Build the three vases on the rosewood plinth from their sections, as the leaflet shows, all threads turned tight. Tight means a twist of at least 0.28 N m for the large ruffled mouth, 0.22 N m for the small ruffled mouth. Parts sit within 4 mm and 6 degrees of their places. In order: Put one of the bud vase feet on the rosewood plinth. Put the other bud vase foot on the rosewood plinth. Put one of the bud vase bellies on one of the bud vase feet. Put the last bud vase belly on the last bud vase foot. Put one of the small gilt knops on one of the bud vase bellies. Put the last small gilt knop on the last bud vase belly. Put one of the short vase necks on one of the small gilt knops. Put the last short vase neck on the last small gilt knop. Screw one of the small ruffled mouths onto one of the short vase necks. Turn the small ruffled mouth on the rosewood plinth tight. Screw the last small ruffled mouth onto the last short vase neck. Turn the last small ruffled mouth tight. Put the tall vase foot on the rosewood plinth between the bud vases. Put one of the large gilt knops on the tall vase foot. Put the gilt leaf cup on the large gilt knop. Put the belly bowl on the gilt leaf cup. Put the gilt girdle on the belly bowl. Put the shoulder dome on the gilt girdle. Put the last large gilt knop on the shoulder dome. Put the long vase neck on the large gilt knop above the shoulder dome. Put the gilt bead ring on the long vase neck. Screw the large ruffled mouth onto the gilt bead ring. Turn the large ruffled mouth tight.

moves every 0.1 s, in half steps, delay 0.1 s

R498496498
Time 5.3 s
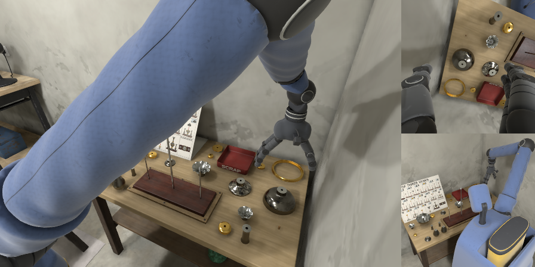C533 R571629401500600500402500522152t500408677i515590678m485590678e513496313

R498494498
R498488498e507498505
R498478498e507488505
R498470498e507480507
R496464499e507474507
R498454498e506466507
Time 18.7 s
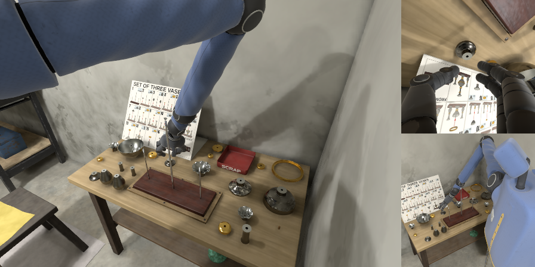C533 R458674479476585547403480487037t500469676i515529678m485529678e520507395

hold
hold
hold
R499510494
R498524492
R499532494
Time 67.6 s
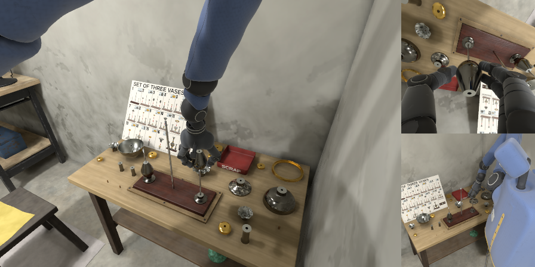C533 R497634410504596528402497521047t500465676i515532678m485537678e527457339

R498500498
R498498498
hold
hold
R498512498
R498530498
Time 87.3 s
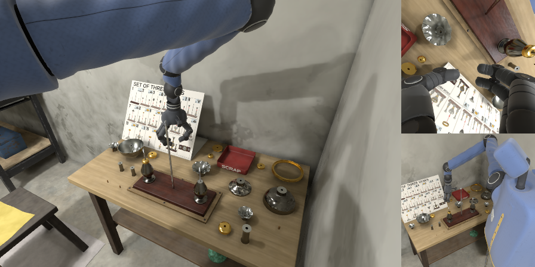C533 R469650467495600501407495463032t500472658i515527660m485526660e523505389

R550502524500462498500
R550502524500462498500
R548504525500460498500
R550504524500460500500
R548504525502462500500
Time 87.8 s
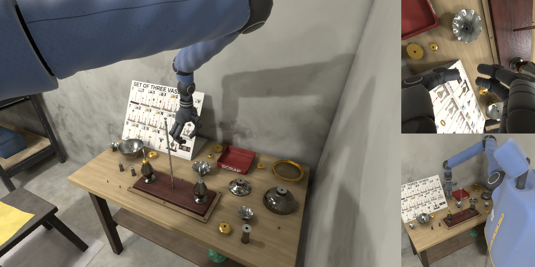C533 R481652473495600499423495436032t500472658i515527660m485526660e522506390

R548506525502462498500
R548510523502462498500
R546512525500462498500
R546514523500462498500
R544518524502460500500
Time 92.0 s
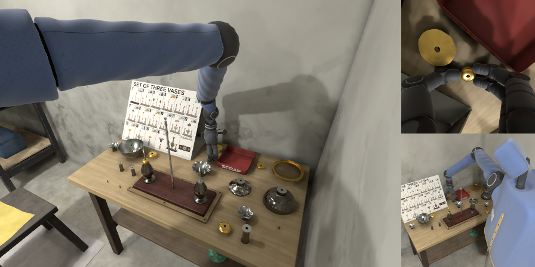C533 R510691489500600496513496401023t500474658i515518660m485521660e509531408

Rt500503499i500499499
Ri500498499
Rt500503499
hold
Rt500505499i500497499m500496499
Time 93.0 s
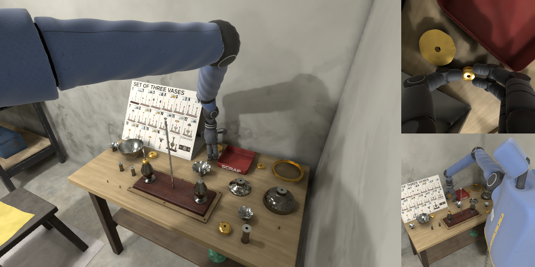C533 R510690489500600496513496401019t500477658i515518659m485519660e510530408

R499454494500502500500
R502436481500508500500
R503424465498516502500
R506416448498522502500t500506497i500495498m500495498e533440461
R505414436498528502500e535436450
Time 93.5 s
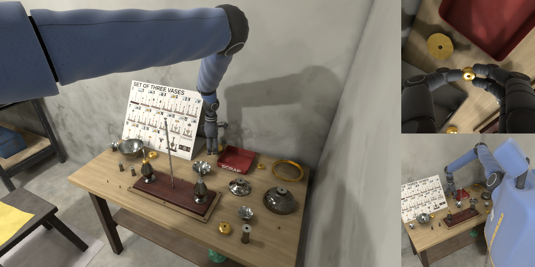C533 R510679487500600496509496400018t500477658i515518660m485519660e515519403

R501420424499532504500
R493430416497534505500
R485438409497534505500
R479442408497534505500
R475448407499534506500
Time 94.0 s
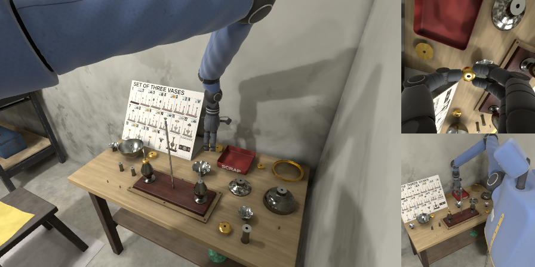C533 R509658466496600496478496402018t500478658i515518660m485519660e524498386

R474452403499534506500e524450430
R473456399499534506500e524460428
R471458400497532505500
R470460402499532504500
R468460404499532504500
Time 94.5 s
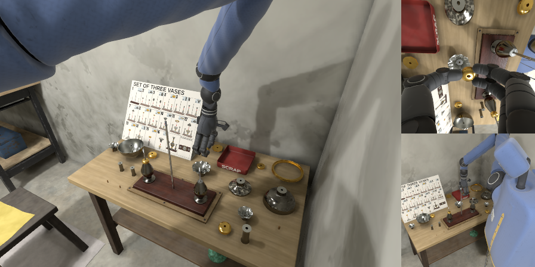C533 R503647444492600498452495412018t500478658i515518660m485519660e530483365

R469464410499526506500
R473468420499518504500e508476441
R478474435498510502500
R484478450498506502500
R489484466
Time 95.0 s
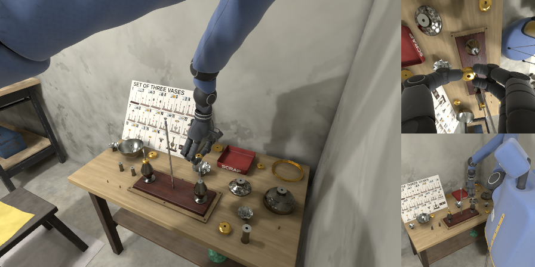C533 R496638421490599500434494425018t500478658i515518660m485519660e533473347

R492490479
R496494491
hold
R496498499
hold
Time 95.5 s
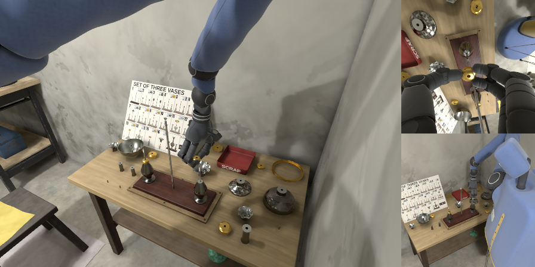C533 R494635414489599500433493426018t500478658i515518660m485519660e533470343

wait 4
R498498500
hold
hold
hold
R506502491500500498500
R513508485
R514512487500500498500
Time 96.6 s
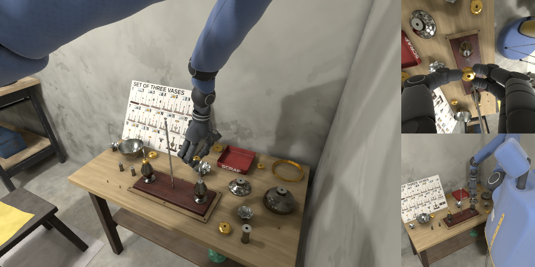C533 R494636414489599500433493426018t500478658i515518660m485519660e533470344

R509514492500500498500
R503512495
R500510498500500498500
R498508498
R498508498
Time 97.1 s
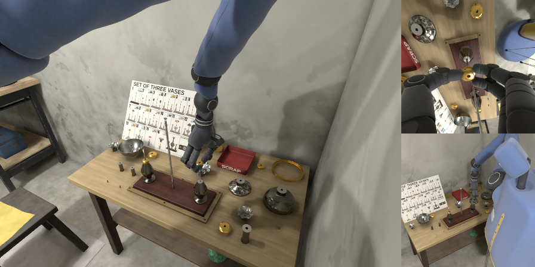C533 R496640412490600499433493426018t500478658i515518660m485519660e533471345

R498506500
R498504500
R498502498
R498502498
hold
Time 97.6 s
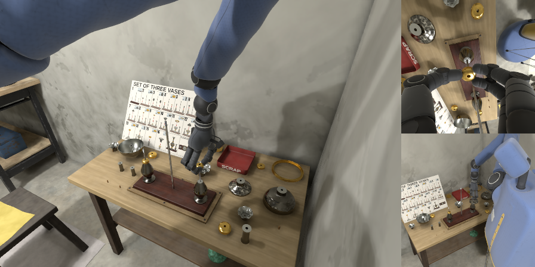C533 R497642412491600499433493426018t500478658i515518660m485519660e533472346

hold
hold
R500512498e504518509
R500528498e506528517
R498546500
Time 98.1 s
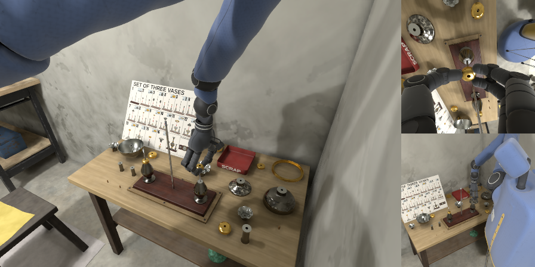C533 R497644412491600499433493426018t500478658i515518660m485519660e533473347

R498552500
R498552500
R500542498
R498528498
R500518498
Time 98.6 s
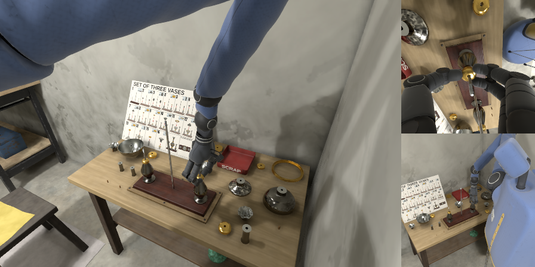C533 R497657412491600499433493426018t500478658i515518660m485519660e533481355

R498508498
hold
hold
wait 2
Rt500503499i500498499m500497499
Rt500501500i500499500m500499500
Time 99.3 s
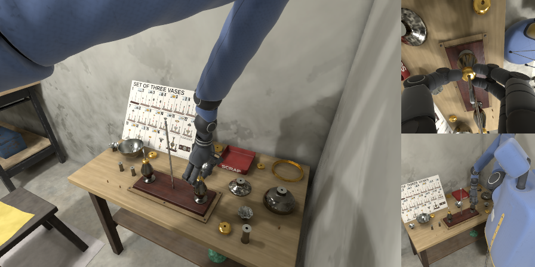C533 R496659412491600499433493426018t500478658i515518660m485519660e533483357

Rt500498500i500501500m500502500
Rt500497500i500503500m500503500
Rt500496500i500504500m500504500
Rt500495501i500508500m500506500
Rt500497500
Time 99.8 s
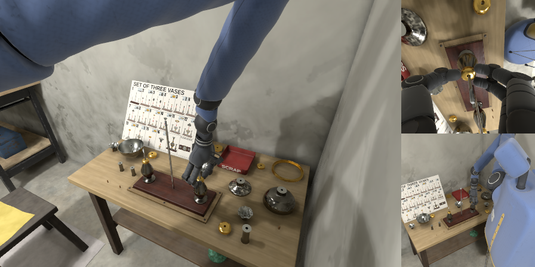C533 R496659412491600499433493426025t500474658i515521660m485522660e533483357

Rt500499500i500504500
hold
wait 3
R489482506t500503500i500499500m500499500
R479466515t500505499i500497499m500497499e501500496
R460450516500502500500t500502500i500499500m500499500e502496489
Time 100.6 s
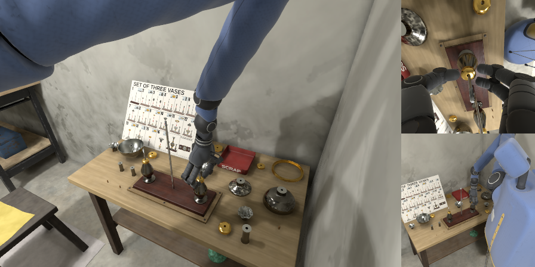C533 R496658413491600499433493426031t500472658i515526660m485526660e533482356

R442442508500504500500t500502499i500498499m500498499e500492492
R424442487500508498500t500499500i500500501m500500501e500490492
R414450467500512498500e500494492
R405464454500516498500t500498501e500502500
R401472455500518500500e498508513
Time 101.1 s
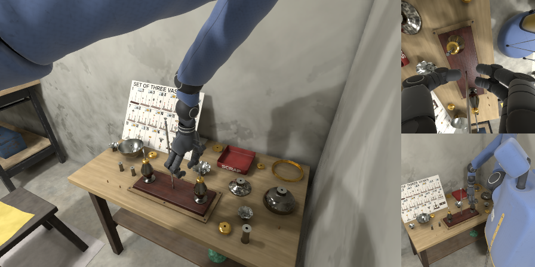C533 R480645412492600500429494430027t500475658i515525660m485525660e533479352

R398480470498518500500i500500499e497522533
R392484490498518498500m500500499e495538556
R389490508498518498500
R388492521498518498500
R392496532498518498500
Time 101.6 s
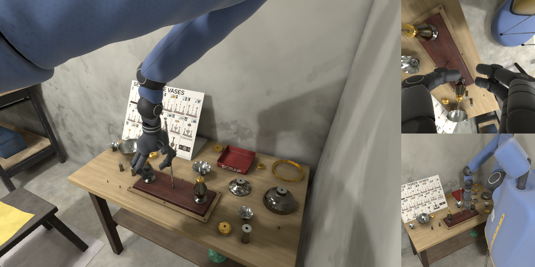C533 R453640406493600501418495443028t500474659i515525660m485525660e532486363

R396496540500520498500
R397498544500520498500
R399498547500518498500
R402502551500518498500
R405504554500518498500
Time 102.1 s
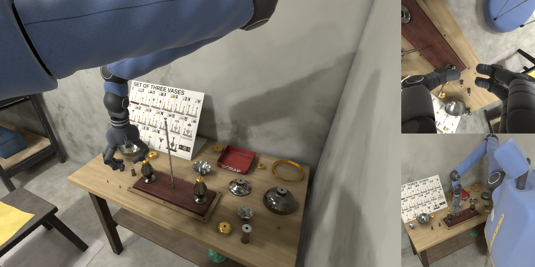C533 R426639417495600501409496459028t500474659i515525660m485525660e523506389

R408510560500518498500
R417518564500520498500
R425528573500520498500
R438536578500518498500
R458546582502518500500e448546545
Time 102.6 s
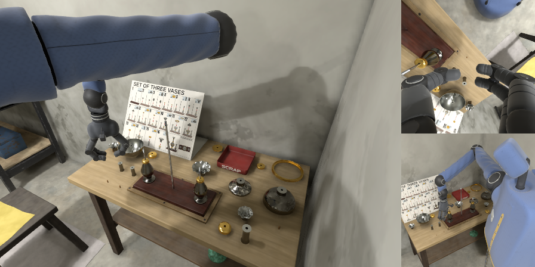C533 R403644435497600500403497475028t500474659i515525660m485525660e506527412

R476556582502518498500e460536535
R490562582502518500500e466532525
R500566578502516500500
R504566569502512500500
R503562555502506500500
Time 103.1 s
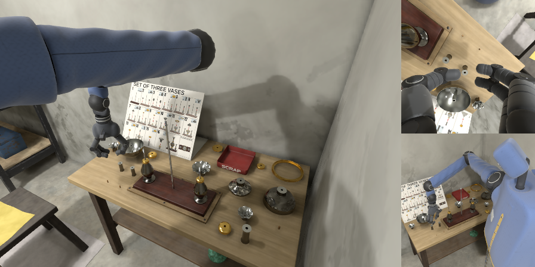C533 R396660457497600499400497492028t500474659i515525660m485525660e494539422

R503554534
R501546516504502499500
R503530505
R502516500
R502506498
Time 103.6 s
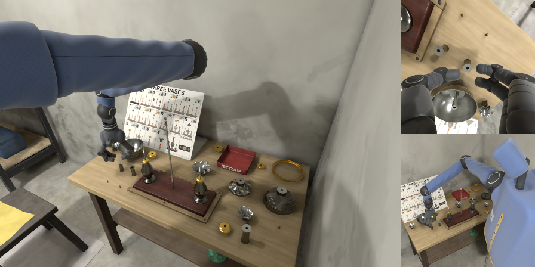C533 R396673466498600499400498495028t500474659i515525660m485525660e489545425

hold
hold
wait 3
R499498496
R501498496
R501496496
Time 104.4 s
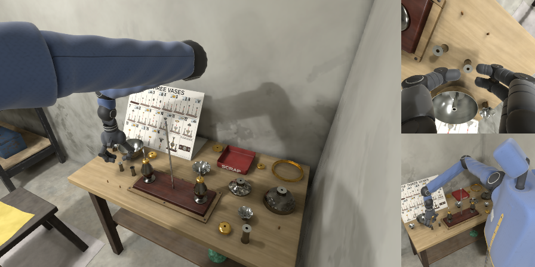C533 R397675466498600500400498495028t500474659i515525660m485525660e489546425

hold
hold
hold
R500512498
R500526498
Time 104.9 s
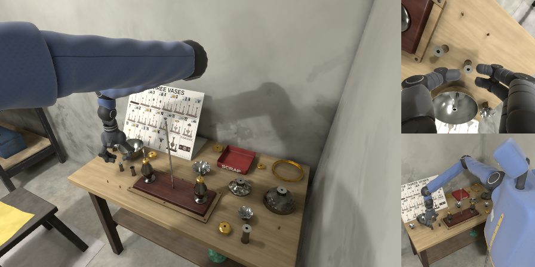C533 R397675466498600500400498495028t500474659i515525660m485525660e489545425

R499536496
R500534498
R502526498
R500516498
R497506496
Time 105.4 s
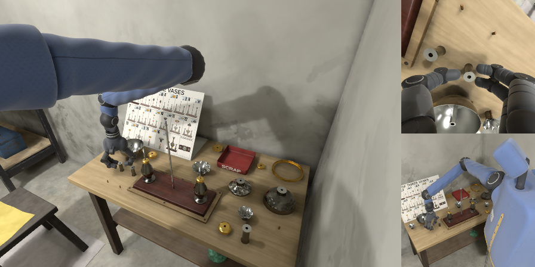C533 R397684466498600500400498495028t500474659i515525660m485525660e487549425

R499502496
hold
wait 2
Rt500505500i500495500m500495500
hold
hold
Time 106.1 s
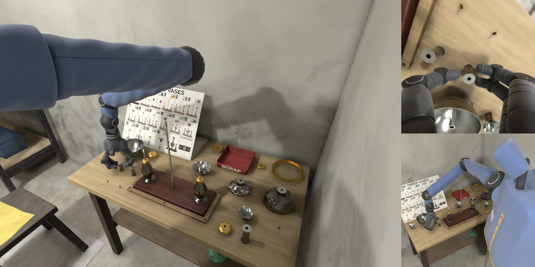C533 R397685466498600500400498495028t500474659i515525660m485525660e487550425

Rt500503500i500495500m500495500
Rt500503500i500495500m500495500
Rt500503500
Rt500504500i500495500m500495500
Ri500495500m500495500
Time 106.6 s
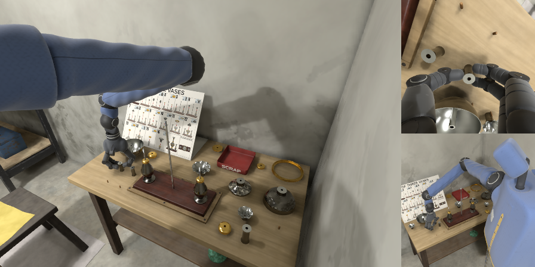C533 R397685466498600500400498495013t500481659i515516660m485517660e487550425

Rt500504499
Rt500499499i500495500m500501500
Ri500495500m500501500
Rt500501499i500500499m500499499
Rt500504499i500500499m500496499
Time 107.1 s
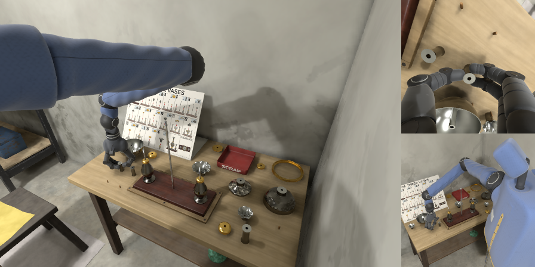C533 R397685466498600500400498495008t500482658i515510660m485514660e487550425

hold
Rt500502499m500498499
Rm500498499
hold
hold
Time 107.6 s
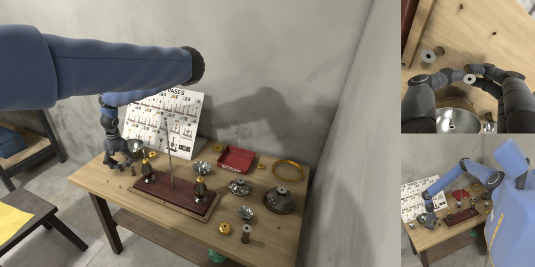C533 R397685466498600500400498495006t500484658i515511659m485513660e487550425

R500486498t500502499i500499499m500497498
R500474498t500503499
R500460498i500498499
R500450498m500497499
R500432498500504500500m500496499e514470497
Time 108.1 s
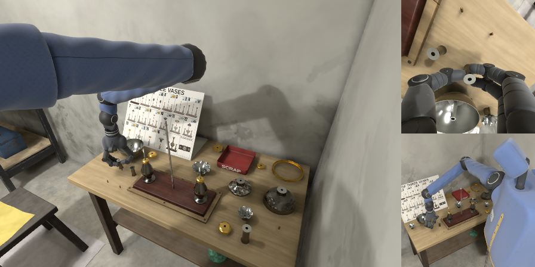C533 R397679466498600501400498495005t500484658i515510659m485513660e488548425

R501416496500510500500t500503499e519464494
R509402492500516502500e528456486
R521400485500520502500t500504499m500495498
R542406477500522500500t500504498i500498499
R559416469500522500500
